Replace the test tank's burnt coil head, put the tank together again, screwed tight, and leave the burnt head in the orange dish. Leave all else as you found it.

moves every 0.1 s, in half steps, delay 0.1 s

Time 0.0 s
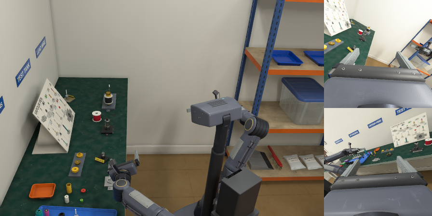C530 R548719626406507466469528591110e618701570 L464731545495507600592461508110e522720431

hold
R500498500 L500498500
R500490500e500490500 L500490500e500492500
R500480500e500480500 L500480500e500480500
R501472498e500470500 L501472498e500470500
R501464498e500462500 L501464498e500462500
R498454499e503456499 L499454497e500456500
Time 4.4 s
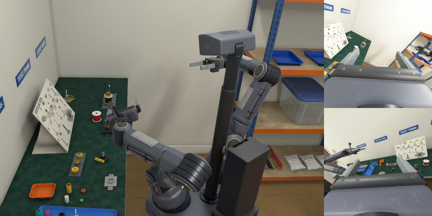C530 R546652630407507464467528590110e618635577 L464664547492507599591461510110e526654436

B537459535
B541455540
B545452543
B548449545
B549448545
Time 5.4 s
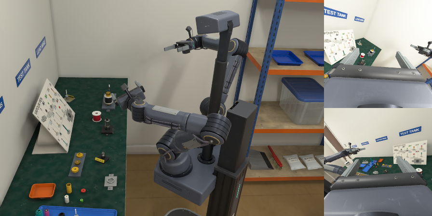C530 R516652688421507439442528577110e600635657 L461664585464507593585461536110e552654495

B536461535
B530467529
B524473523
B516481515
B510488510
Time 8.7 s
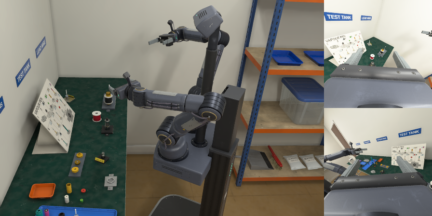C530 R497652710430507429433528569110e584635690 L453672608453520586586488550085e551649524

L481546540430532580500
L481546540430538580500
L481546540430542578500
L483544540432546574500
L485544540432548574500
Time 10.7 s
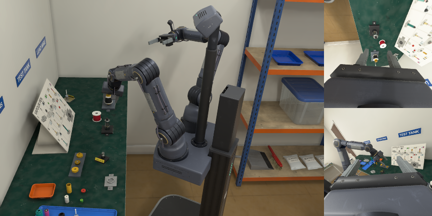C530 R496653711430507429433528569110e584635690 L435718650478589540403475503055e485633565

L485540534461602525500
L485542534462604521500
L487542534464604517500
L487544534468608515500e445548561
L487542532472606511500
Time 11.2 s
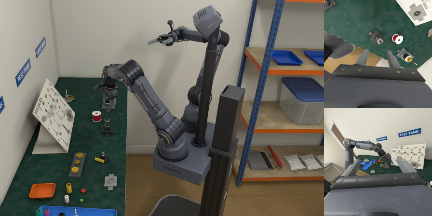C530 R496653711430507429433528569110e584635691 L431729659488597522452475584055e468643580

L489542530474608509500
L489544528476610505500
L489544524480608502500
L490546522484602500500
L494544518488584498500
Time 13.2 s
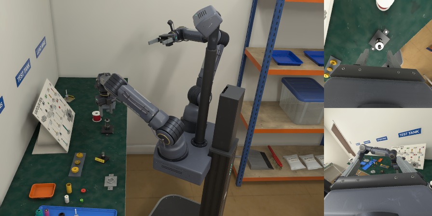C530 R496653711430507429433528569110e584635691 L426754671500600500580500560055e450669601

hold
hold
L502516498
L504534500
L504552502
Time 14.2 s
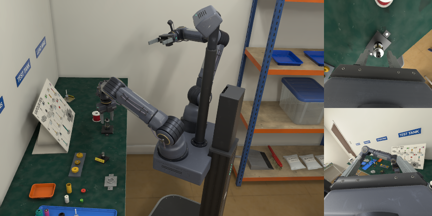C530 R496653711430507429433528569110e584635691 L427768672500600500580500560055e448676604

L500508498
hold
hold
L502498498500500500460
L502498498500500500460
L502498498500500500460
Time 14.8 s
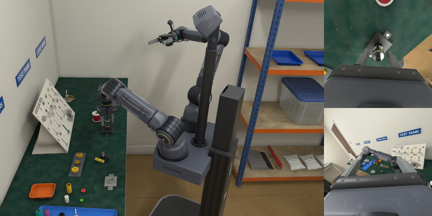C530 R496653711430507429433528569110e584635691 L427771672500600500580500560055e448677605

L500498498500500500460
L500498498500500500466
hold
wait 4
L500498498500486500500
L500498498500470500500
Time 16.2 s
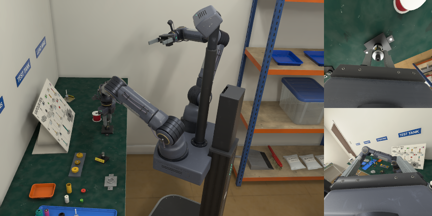C530 R497653711430507429433528569110e584635691 L427771672500600500544500590031e450675607

L500498496500384500500
L500498496500382502500
L500498496500382502500
L500498494500382502500
L500498494500382500500
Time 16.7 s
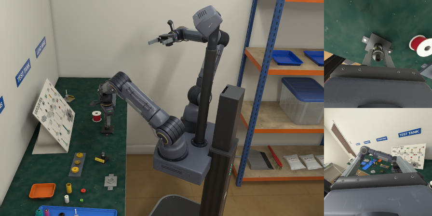C530 R496653711430507429433528569110e584635691 L427771672500600500447500585031e455671612

L500498494500384500500
L500498494500382502500
L502498492498382502500
L502498492498382500500
L502498492498382500500
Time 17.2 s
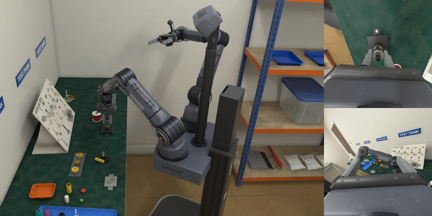C530 R496653711430507429433528569110e584635691 L427771673500600500400500499031e461668617

L504498492498382500500
L504498492498382500500
L504498492498382500500
L504498494498382500500
L506498494498384500500
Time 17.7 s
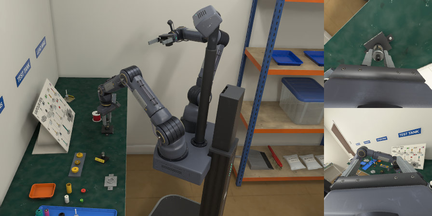C530 R496653711430507429433528569110e584635691 L427771672500600500451500413031e468666623

L506498494500382500500
L506498494500384500500
L506498496500384500500
L506498496500382500500
L506498496500382500500
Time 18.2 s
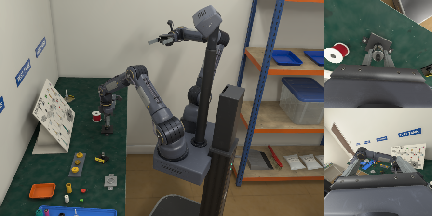C530 R496653711430507429433528569110e584635691 L426771672499600500549500413031e475667629

L504498498500382500500
L504498498500384500500
L504498498500384500500
L504498498500384500500
L502498498500388500500
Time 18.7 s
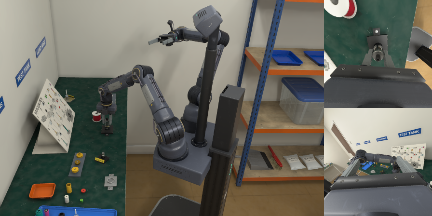C530 R496653711430507429433528569110e584635691 L427771672500600500600500498031e482669635

L502498498500402500500
L502498498500422500511
L500498498500456500500
hold
hold
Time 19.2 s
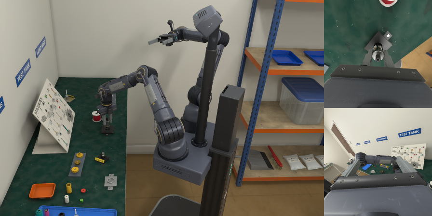C530 R497653711430507429433528569110e584635691 L427771672500600500574500567031e486672639

L500498498500500500500
hold
hold
hold
L502500496500530500500
L502500498500562500500e492494492
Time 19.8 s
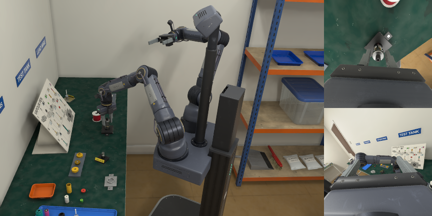C530 R496653711430507429433528569110e584635691 L427771672500600499574500568042e486672639

L500498498502588500500
L500498498502602500500
L500498496500610500500
L502498498500610500500
L500498498500610500500
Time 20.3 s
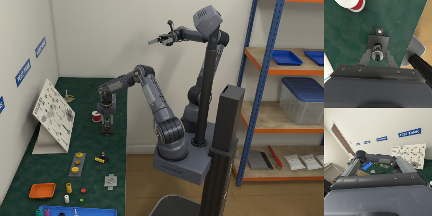C530 R496653711430507429433528569110e584635691 L427771672500600500600500499042e482669635

L500498498500610500500
L500498498500610500500
L500498498500610500500
L502498498500612500500
L502500496500612498500
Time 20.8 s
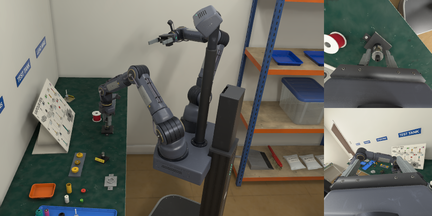C530 R496653711430507429433528569110e584635691 L427771672500600500555500416042e475667629

L502498498500612498500
L500498498500610500500
L500498498500610500500
L502498496500610500500e478504482
L500498496500612500500
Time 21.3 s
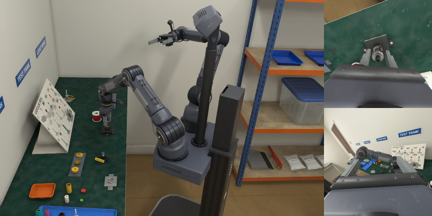C530 R496653711430507429433528569110e584635691 L427771672500600500461500408042e468666623

L502500498500612500500
L500500498500612500500
L502498498500612500500
L500498498500610500500
L502498498500612498500
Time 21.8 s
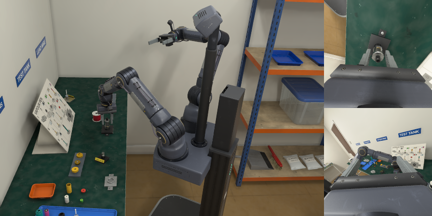C530 R496653711430507429433528569110e584635691 L427771672499600500402499481042e462667618

L500498498500610498500
L500498496500614500500
L502500498500610500500
L502500498500610500500
L502498498502610500500
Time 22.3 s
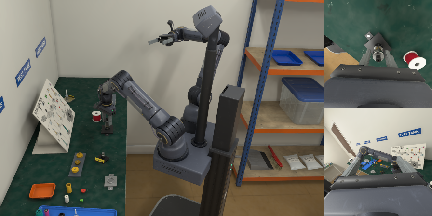C530 R496653711430507429433528569110e584635691 L427771672500600499431500572042e456670612

L500498496502612500500
L500498496500610500500
L502500498500612500500
L502500500500610500500
L502498498500608500500
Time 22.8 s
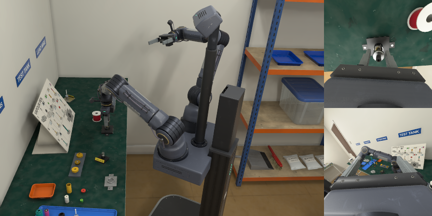C530 R496653711430507429433528569110e584635691 L427771672500600500520500598042e451674608

L500498498500594500500
L500498496500572500500
L500498498500542500500
hold
L502500498
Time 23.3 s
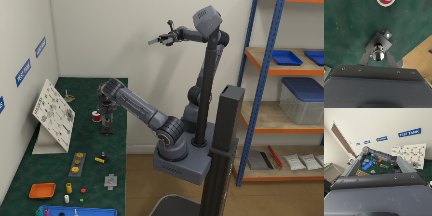C530 R496653711430507429433528569110e584635691 L427771672500600499580501560042e448677605

L502500498500498500460
L502500498500500500460
L500498498502500500460
hold
L502498498500500500468
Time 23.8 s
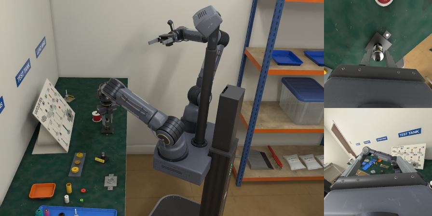C530 R496653711430507429433528569110e584635691 L427771672500600500580500559032e448677605

hold
L502498498500494500500
L502498498500470500500
L500498498500440500500
L500498498500414500500
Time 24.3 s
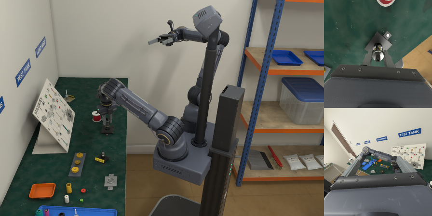C530 R496653711430507429433528569110e584635691 L427771672500600500576500565031e448677605

L500498498500398500500
L500498496500390500500
L500498496500388500500
L500498496500390500500
L500498496500388500500
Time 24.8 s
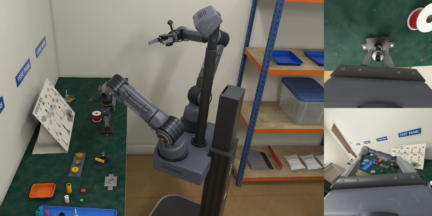C530 R497653711430507429433528569110e584635691 L427771672500600500499500600031e452673609

L500498496500388500500
L500498494500390502500
L500498494500388502500
L500498494500388500500
L502498494500388500500
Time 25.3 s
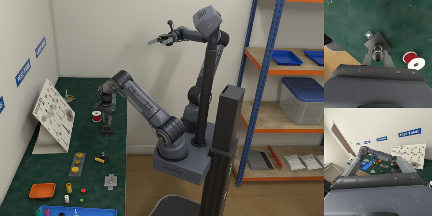C530 R496653711430507429433528569110e584635691 L427771672500600500416500554031e457670613

L502498494498388500500
L502498494498388500500
L502498494498390500500
L502498494498390500500
L504498494498388500500
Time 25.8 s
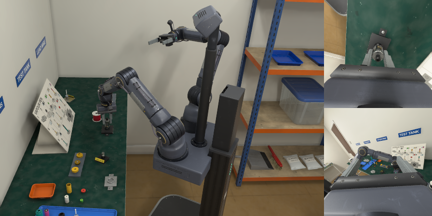C530 R496653711430507429433528569110e585635691 L427771673500600500408500461031e463667619

L504498494498388500500
L504498494498390500500
L504498494498388500500
L504498494500390500500
L504498494500390500500
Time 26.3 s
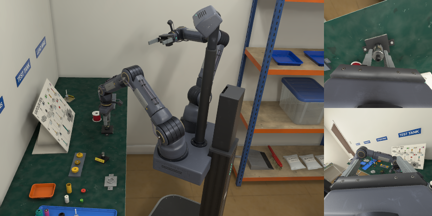C530 R496653711430507429433528569110e585635691 L427771672500600500482500402031e470666624

L504498496500388500500
L504498496500390500500
L504498496500390500500
L504498496500388500500e531510529
L504498496500388500500
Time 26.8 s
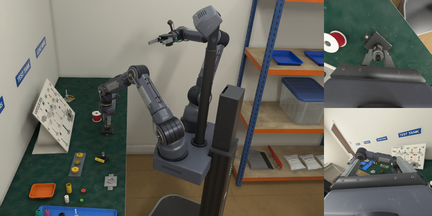C530 R496653711430507429433528569110e585635691 L427771672499600500571500430031e476667630

L504498498500388500500
L504498498500388500500
L502498498500388500500
L502498498500390500500
L502498498500406500500
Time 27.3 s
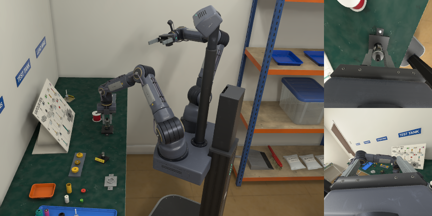C530 R496653711430507429433528569110e584635691 L427771672500600500598500520031e483670637

L502498498500430500511
L500498496500458500500
hold
hold
hold
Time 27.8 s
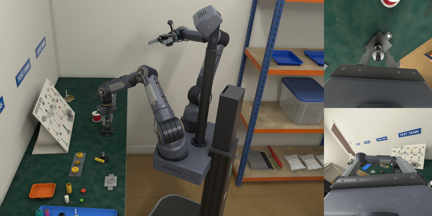C530 R496653711430507429433528569110e584635691 L427770672500600500573500568042e486672639

hold
L502498498500530500500
L502498498500562500500
L502498498502588500500
L500500498502602500500
L500498498500608500500
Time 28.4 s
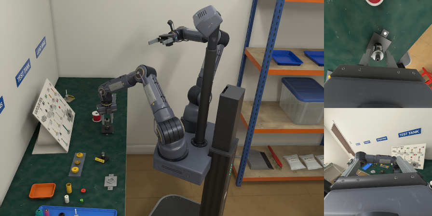C530 R496653711430507429433528569110e584635691 L427770672500600500593500537042e484670637

L500498498500612500500
L502498498500614500500e480492482
L500498496500614500500
L502498498500610500500
L500498498500610500500
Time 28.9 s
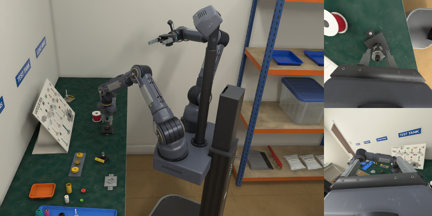C530 R496653711430507429433528569110e584635691 L427771672500600500582500443042e478668632

L500498498500612500500
L500500498500610500500
L502498498500610498500
L502498496500612498500
L500498498500612500500
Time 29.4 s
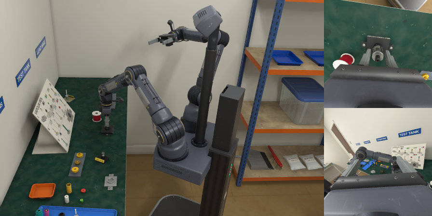C530 R496653711430507429433528569110e584635691 L427771672500600500500500400042e471666626

L500498498500610500500
L502498498500610500500
L502498496500610500500
L502500498500610500500
L500500498500610500500
